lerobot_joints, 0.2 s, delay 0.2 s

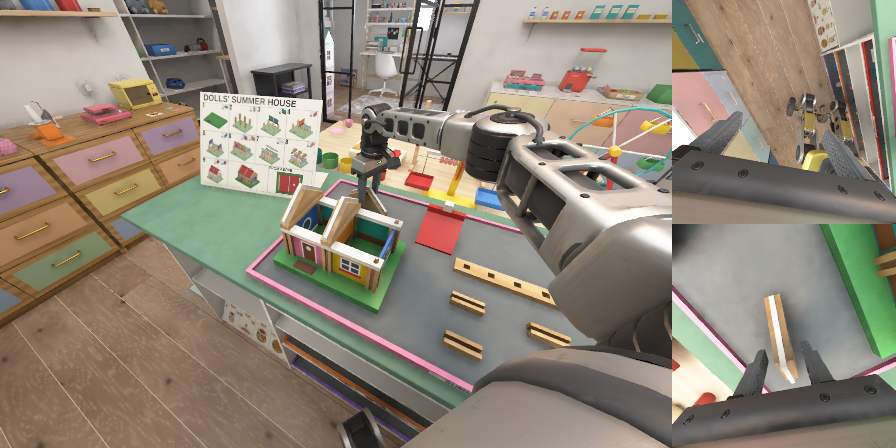R joints 89 37 -99 46 -84 82 -7, 585 -361 57, 0 0 -100, -28 96 0, 46. L joints 20 115 18 125 -47 105 -140, 243 323 318, 0 0 -100, 0 -100 0, 110. Torso joints 357. Base. Head -25 42. Camera 116 -35 437, 67 -32 -67, -42 -91 0
{"right_j1.pos": 88.6, "right_j2.pos": 37.0, "right_j3.pos": -98.6, "right_j4.pos": 46.1, "right_j5.pos": -84.1, "right_j6.pos": 82.5, "right_j7.pos": -7.3, "right_grip.pos": 42, "left_j1.pos": 19.9, "left_j2.pos": 115.2, "left_j3.pos": 17.9, "left_j4.pos": 124.8, "left_j5.pos": -46.8, "left_j6.pos": 104.5, "left_j7.pos": -139.8, "left_grip.pos": 100, "t1.pos": 356.8, "forward.pos": 0.0, "left.pos": 0.0, "turn_left.pos": 0.0, "pan.pos": -25.1, "tilt.pos": 41.9}

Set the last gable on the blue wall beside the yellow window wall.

{"right_j1.pos": 86.7, "right_j2.pos": 36.5, "right_j3.pos": -98.7, "right_j4.pos": 45.1, "right_j5.pos": -84.2, "right_j6.pos": 80.7, "right_j7.pos": -7.8, "right_grip.pos": 42, "left_j1.pos": 19.9, "left_j2.pos": 115.2, "left_j3.pos": 17.9, "left_j4.pos": 124.8, "left_j5.pos": -46.8, "left_j6.pos": 104.5, "left_j7.pos": -139.8, "left_grip.pos": 100, "t1.pos": 356.8, "forward.pos": 0.0, "left.pos": 0.0, "turn_left.pos": 0.0, "pan.pos": -25.0, "tilt.pos": 41.9}
